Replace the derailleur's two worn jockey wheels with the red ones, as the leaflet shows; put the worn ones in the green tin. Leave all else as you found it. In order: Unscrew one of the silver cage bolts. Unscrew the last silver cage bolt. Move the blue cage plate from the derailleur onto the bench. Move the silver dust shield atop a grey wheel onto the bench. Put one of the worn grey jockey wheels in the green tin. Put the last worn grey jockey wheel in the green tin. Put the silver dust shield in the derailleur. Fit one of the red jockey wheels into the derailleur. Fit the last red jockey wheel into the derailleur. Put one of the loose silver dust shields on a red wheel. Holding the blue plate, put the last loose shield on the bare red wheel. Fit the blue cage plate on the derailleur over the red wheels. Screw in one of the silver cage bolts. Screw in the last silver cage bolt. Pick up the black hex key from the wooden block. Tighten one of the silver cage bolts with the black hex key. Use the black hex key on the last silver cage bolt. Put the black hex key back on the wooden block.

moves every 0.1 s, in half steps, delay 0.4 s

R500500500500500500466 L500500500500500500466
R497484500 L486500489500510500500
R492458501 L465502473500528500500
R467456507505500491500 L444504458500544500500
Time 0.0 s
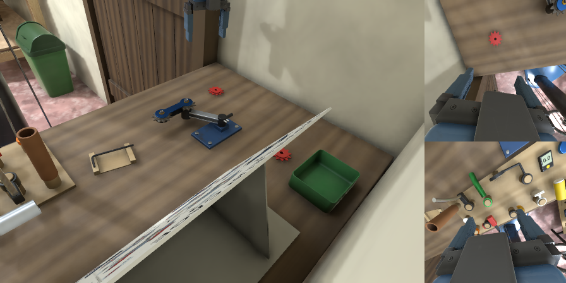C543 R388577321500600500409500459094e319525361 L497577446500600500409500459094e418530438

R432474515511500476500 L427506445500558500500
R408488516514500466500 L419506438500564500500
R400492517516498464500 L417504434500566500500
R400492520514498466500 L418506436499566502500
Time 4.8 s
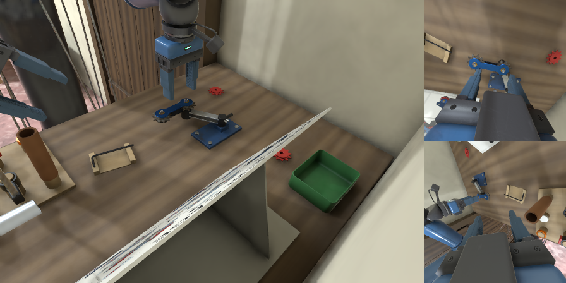C543 R439565345554570547450571451060e363544381 L486588390499600500568500573060e442544456

hold
hold
hold
hold
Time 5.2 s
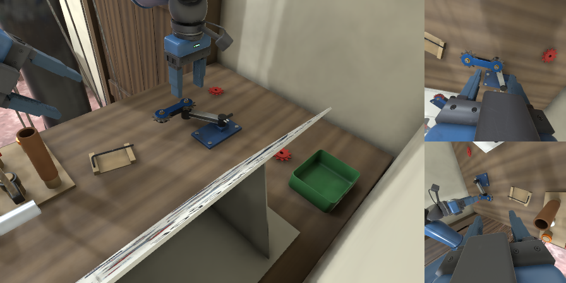C543 R440565345554570547451572451060e365544381 L487588391500600500568500573060e443544456

hold
hold
hold
hold
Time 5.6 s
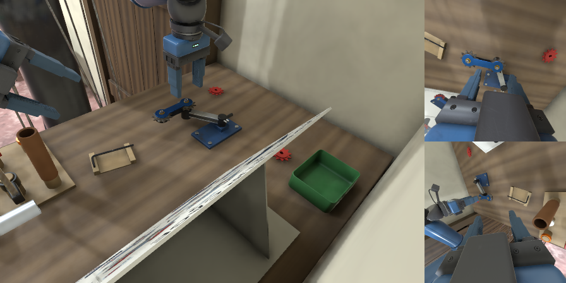C543 R441565346554570547451572451060e365544381 L487588391500600500568500573060e443544456

hold
hold
hold
hold
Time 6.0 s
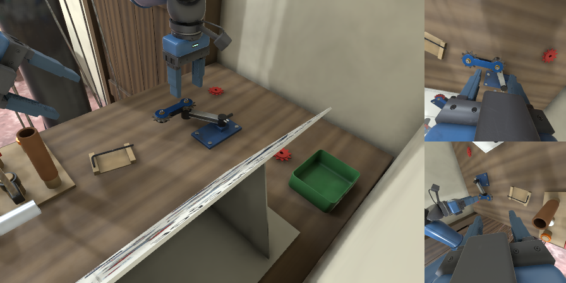C543 R440565345554570547451572451060e365544381 L487588391500600500568500573060e443544456

L498520506500500500461
L497540513500498500500
L497540513
L498528506
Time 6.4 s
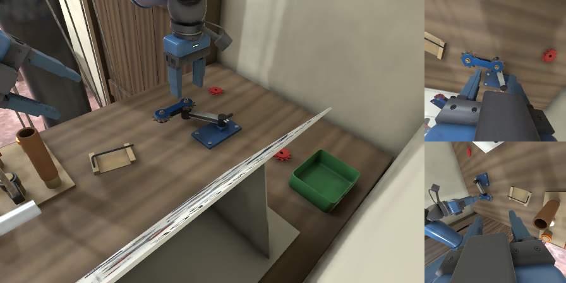C543 R440565345554570547451572451060e365544381 L487588391500600500568500573060e443544456

L499522502
L500520500
L500512500
hold
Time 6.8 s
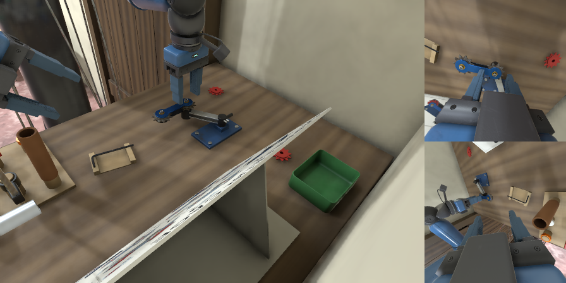C543 R440565345554570547451572451060e365544381 L487596393500600500567500574035e441544459

hold
hold
L501500498
L501494498500500500479
